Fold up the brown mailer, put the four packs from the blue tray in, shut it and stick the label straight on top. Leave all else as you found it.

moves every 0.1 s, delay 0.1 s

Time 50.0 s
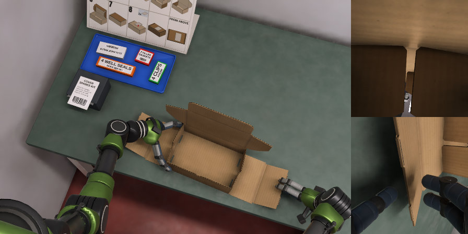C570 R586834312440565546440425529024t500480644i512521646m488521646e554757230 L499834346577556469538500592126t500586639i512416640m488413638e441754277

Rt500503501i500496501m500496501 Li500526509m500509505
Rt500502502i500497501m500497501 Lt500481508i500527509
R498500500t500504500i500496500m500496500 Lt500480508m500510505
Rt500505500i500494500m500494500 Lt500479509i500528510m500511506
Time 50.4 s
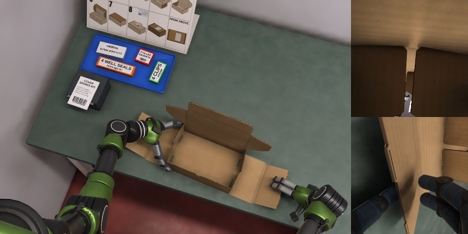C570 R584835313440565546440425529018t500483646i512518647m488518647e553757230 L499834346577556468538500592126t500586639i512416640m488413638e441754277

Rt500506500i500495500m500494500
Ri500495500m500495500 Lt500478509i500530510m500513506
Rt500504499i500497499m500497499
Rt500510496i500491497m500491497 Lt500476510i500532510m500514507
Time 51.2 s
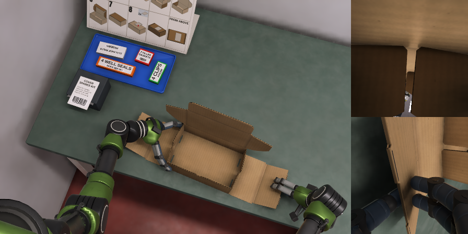C570 R584834313440566546440426529000t500492644i512509645m488509646e553757230 L499834346577556468538500592126t500586639i512416641m488414639e441754277

R470447512490502484500i500497499 Lt500479509m500512506
R460443516491502486500t500504499 Lt500480508i500529509
R454450518t500502499i500499499m500498499
R450461520499500499500t500500499i500501500m500499499 Lt500481508i500528509m500511505
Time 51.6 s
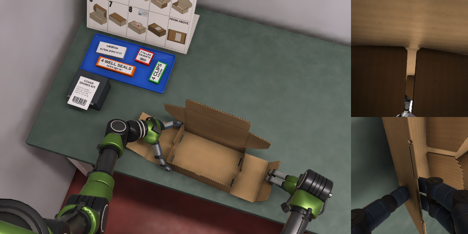C570 R573818317453579540430439537001t500492644i512508645m488511647e547758225 L499834346577555468539500592126t500587638i512417641m488414638e441754277

R452473520503499505500t500499500i500502500m500499499 Lt500479509m500512506
R454484518507498511500t500498500i500502499m500499498 Lt500475511i500530510m500515507
R458490518510509513500i500501500m500499499 Lt500466512i500523508m500512506
R456492522513529512500t500509498i500503500m500502500 Lm500513506
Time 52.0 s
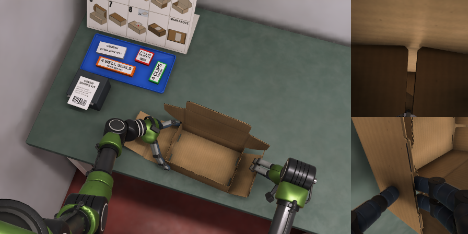C570 R561809323450575544433435536021t500473647i512511645m488511646e546758224 L497834348576556469538500592126t500587638i512417641m488414639e441754278

R454493527515547511500t500508497i500511501m500510501
R452493530517556512500t500507497i500519501m500519501 Lt500467511m500514507
R464491528516559510500t500503497i500508501m500508501
R478494520509562510500t500494499i500509501m500509500
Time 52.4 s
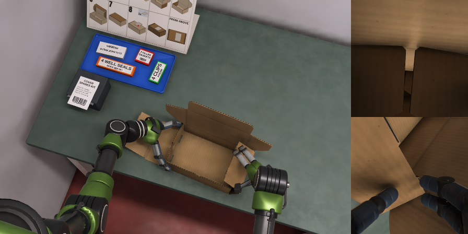C570 R547806333479562576465423553031t500476645i512524646m488525647e543758214 L499834347577555469538499593126t500584640i512415640m488413638e441754277

R489502514500565512500t500497500i500502501m500502500
R498509507494568517500t500495501i500502500
R504512502492570522500t500496501i500501500
R507512497495568529500t500496501
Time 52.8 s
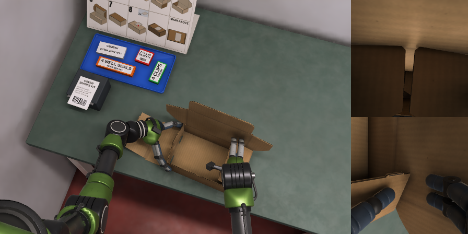C570 R546808336527564572523423560035t500474644i512527647m488527647e543758221 L499834347577556469538499593126t500583640i512414640m488413638e441755277

R509512493499566535500t500494501i500502500m500502500
R509513489506562541500t500493501i500502500 Lt500470510i500527510m500516508
R510515487512559546500t500493501i500503500m500502500
R509519485519554547500t500493501
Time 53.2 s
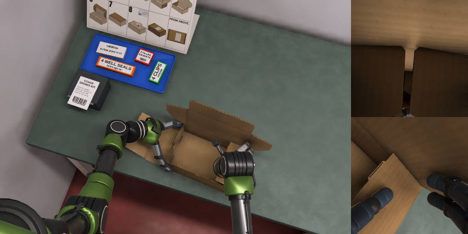C570 R549812334540578548583447518039t500472645i512528647m488528647e543758223 L499834347577556469538499593126t500583640i512414639m488412637e441755276

R507522484524549546500t500496501i500498500m500498500
R504524486525537537500t500502500i500496499m500496499
R502525489524524526500t500512497i500489497m500490497
R502526492520513513500t500520494i500485496m500484496
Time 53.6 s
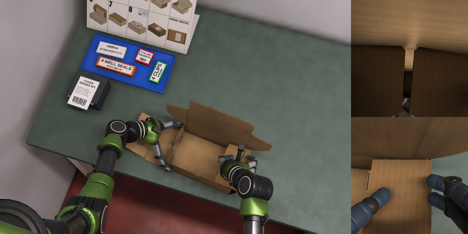C570 R550817331526580554594491468036t500473644i512524646m488529645e542758210 L499834347577556469538499593126t500583640i512414640m488412638e441754277

R501533490515506505500t500524491i500482494m500477495
R501537490512502501500t500513495i500490497m500481498
R504529494512501497500t500505498i500501501m500482496
R505529493508500497500t500508499i500499502m500477495
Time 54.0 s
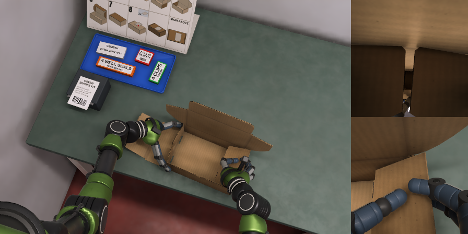C570 R550821330527569567593501462011t500489638i512507639m488527645e542757205 L499834346577556469538499593126t500584640i512415640m488412638e441754277

R504530493504500497500t500509499i500499502m500476495 Lt500471509
R502501502499500500500t500510499i500499501m500476494 L502501501500500500500
R503502502498500501500t500511498i500498500m500475493
R503502503t500513496i500497499m500474492
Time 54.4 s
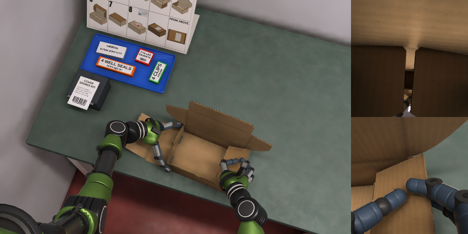C570 R550821330527566570593502462010t500489639i512505641m488526646e541757204 L499834346577555469537500593126t500583640i512415640m488412638e441754277

Rt500514495i500496499m500472492 L502500501
Rt500514494i500496499m500472491
hold
Rt500515494i500497499m500471490
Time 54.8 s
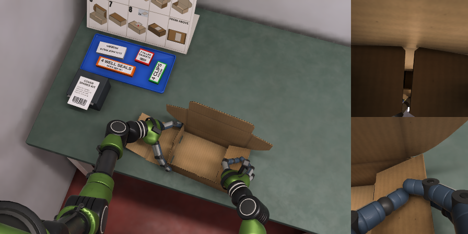C570 R551821330527566570592502462005t500491640i512501640m488525647e541757204 L499834347577555469537499593126t500583640i512414640m488412638e441755277

hold
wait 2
R507502497498500498500t500515493i500497499m500469489 Lt500475509i500525509m500516507
R511500494496500498500t500511496i500501501m500474492 Lt500489505i500511505m500507504
R510502494t500495502i500515505m500489497 Lt500501500i500499500m500499500
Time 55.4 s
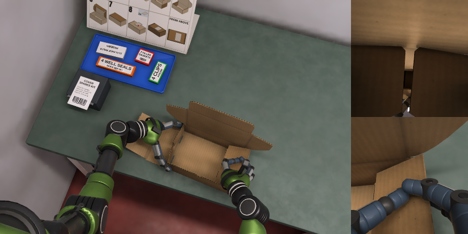C570 R552820330527567569593502462003t500491640i512501640m488523647e541757203 L499834347577555469537500593126t500584639i512414640m488412638e441754277

R506507496t500489505i500519506m500497499 Lt500501499i500499499m500498499
R502514498t500478504i500527505m500510499
R499521499t500484505i500518505m500504500 Lm500501500
R497527499t500479503i500529506m500511500
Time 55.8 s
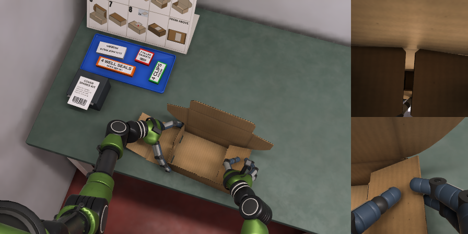C570 R553820330529567569592500462028t500474645i512513641m488526647e541757204 L499834346577556469538499593126t500587637i512413638m488410636e441754277

R496531499t500490502i500524507m500504500 Lt500497502
R496533499i500524508m500502500 Lt500496502
R497534498t500507498i500508506m500494499 Lt500495503m500501501
R499535497t500519495i500497504m500485497 Lt500494503
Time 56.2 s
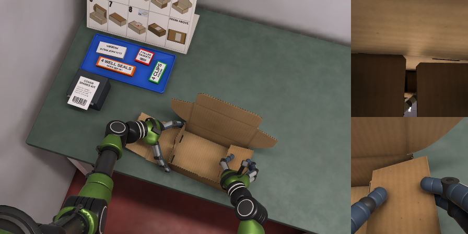C570 R552821330532563570592497461044t500466646i512521640m488533647e542757205 L499834346577556469538499593126t500588637i512413639m488411637e441754278

R503502503499500501500t500529490i500488501m500476494 L502502503t500493504
R503502503t500531489i500485501m500474493 Lt500492504
Ri500488500
Rt500519493i500492498m500475493 Lt500494503m500502501
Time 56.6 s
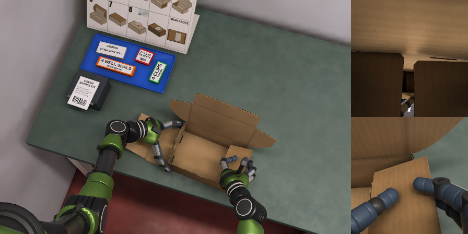C570 R552821331531564570592498461017t500484640i512509641m488530646e542757204 L499835347577555469537500593126t500585638i512412638m488410636e441755277

Rt500515495i500494499m500474493 L501498499t500494503
Rt500514495i500495499m500472492 Lm500504502
Rt500514495i500496499m500471492 Lt500495503i500501501
hold
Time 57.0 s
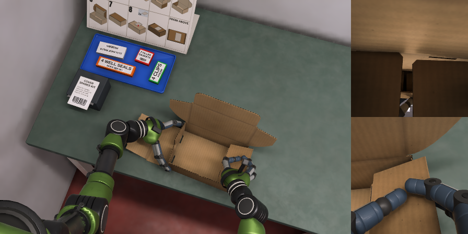C570 R552820331531564570592499461010t500489639i512503640m488529647e542757204 L499834347577555469537500593126t500585639i512412638m488410636e441754277

Lm500504503
Rt500510497i500500501m500473492 Li500502501m500505503
R505503496498499501500t500508498i500502502m500474493
R512500491495497505500t500498502i500511504m500483496 L503500498m500506503
R516501488496496515500t500487505i500521506m500495499 L504501497i500502501
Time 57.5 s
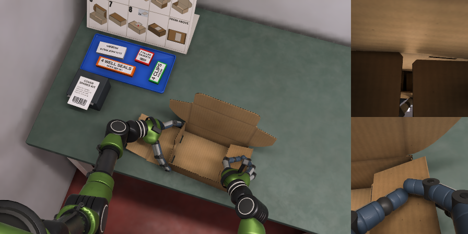C570 R553820331529565570592500461010t500488641i512503641m488528647e541757204 L499834347577555469537500593126t500585639i512413639m488410637e441754277

R513506489503496527500t500481504i500526505m500504499 L505502495
R507509493510497535500t500486504i500518504m500502500 L504502495m500506503
R500511497512499532500t500488502i500520504m500501499 Lt500495502
R494513500509500523500t500500501i500507504m500496499
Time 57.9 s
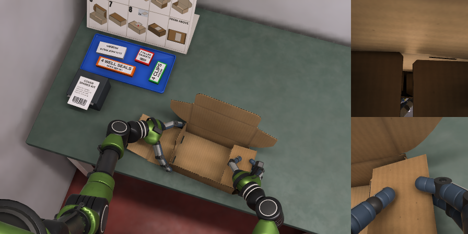C570 R556819329507568573590528466036t500471645i512516643m488533647e539757207 L500835346577556469537499593126t500585639i512413639m488411637e441754277

R490515501505500514500t500510498i500501503m500490498 Lm500506504
R488516501501500509500t500520494i500496502m500483497 Lt500493503
R491515500t500525490i500496501m500478494 Lt500493504
Rt500495502i500524509m500496501
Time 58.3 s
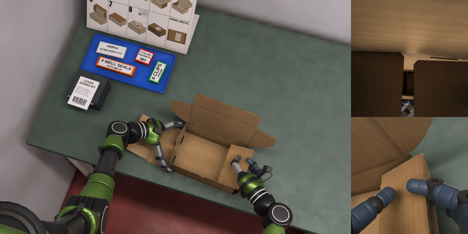C570 R554820330497563578584543468012t500483642i512499637m488525645e539757209 L500835346577555469537500593126t500585638i512413639m488411637e441754277

Rt500486505i500531511 Lt500493504
Rt500483505i500536512
R498511496t500493501i500542512m500500501 Lm500507504
Rt500499500i500548511
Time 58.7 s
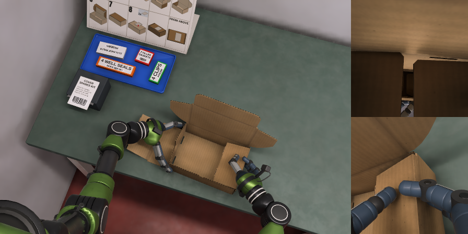C570 R553820331496563578584545468023t500473646i512499637m488527647e539757209 L500835346577555469537499593126t500585638i512413639m488411637e441754277

Ri500553510m500497500
Rt500502500i500556509m500495500 Li500502502
Ri500558508 Lt500492504m500507504
Ri500560506m500490499
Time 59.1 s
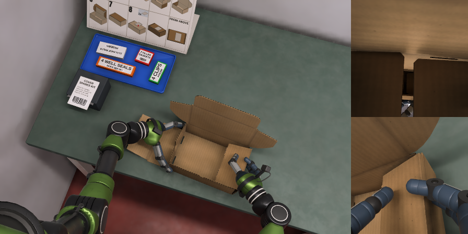C570 R553819330497562578584544468029t500474646i512508639m488533648e539757209 L500835346577555469537499593126t500585638i512413639m488411637e441754277

Rm500486498 Li500502501
Rm500483497
R498516498t500496500i500559503m500485496
R500507497498499501500t500494500i500561502m500486496 Li500501500m500507503
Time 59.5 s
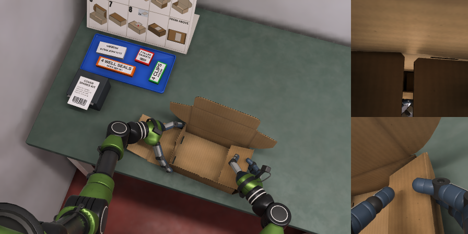C570 R553819330498562578584543468033t500473646i512512640m488536649e539757208 L500835346577555469537499593126t500585638i512413639m488412638e441754277

R503496495497500499500t500497500i500560503m500483495
R506494494t500494500i500562500m500486496 Lt500492504
R508496494498500501500i500558499m500481495
R508499495500500503500t500495500i500550495 Lt500492504
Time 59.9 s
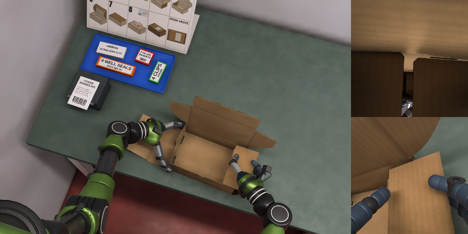C570 R555817329499564577585541467058t500467646i512535645m488548648e538757206 L500835346577555469537499593126t500585639i512413639m488412637e441755277

R508503495t500501500i500530499m500492498
R506508496t500508498i500501501m500494499
R503514497t500516496i500487500m500487500
R499517499500500502500t500522493i500478498m500480499
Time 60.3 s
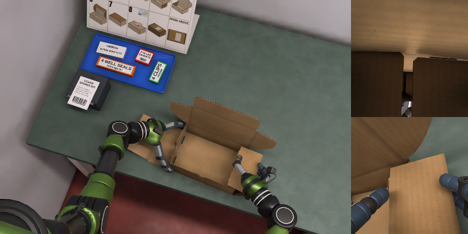C570 R558818328498563577585542468053t500473644i512537645m488550647e538757207 L501835346577556470537499593126t500584639i512413639m488412637e441755277

R495520500500500504500t500520493i500479497m500480499 Lm500507504
R491519501501499507500t500509498i500491500m500490500
R489517501502499509500t500485506i500509506m500500501 Lt500493503i500502501
R488515501501499508500i500515507m500488500 Lm500507505
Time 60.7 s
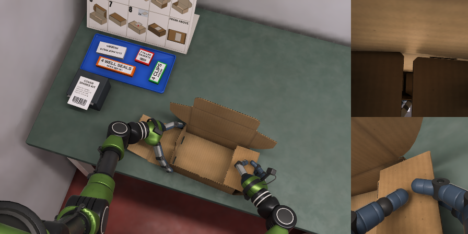C570 R557820329496561579583546468020t500486641i512510639m488538647e539757209 L500835346577555470537499593126t500584639i512413639m488412637e441754277

R487516501t500487505i500519509m500484500
R488518501499499504500i500522509m500481499
R490518500498499502500i500528510m500481498
R492518499i500536512m500481498
